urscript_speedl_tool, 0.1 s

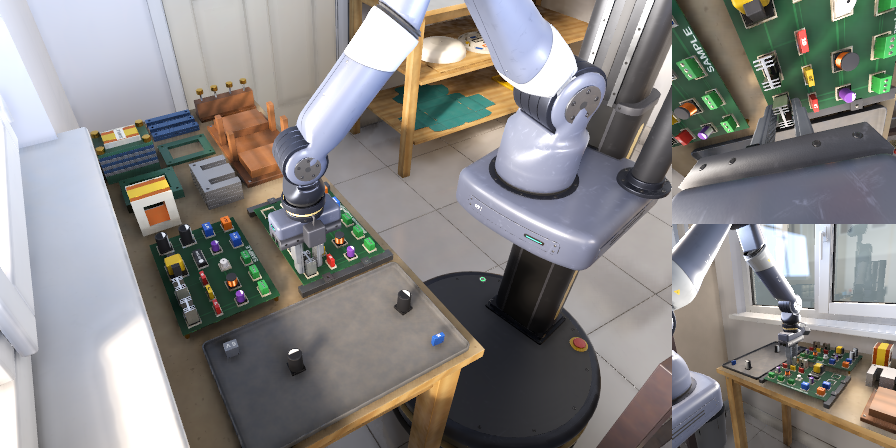R -61 615 600, 0 100 0, 88 0 48, 25. Base. Camera 655, -1 66 75, 100 2 0

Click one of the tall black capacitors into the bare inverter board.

speedl(in_tool([-0.005, -0.005, -0.071, 0.00, 0.00, 0.00]), a=5)
rq_move(182)
set_base([0.000, 0.000, 0.00])
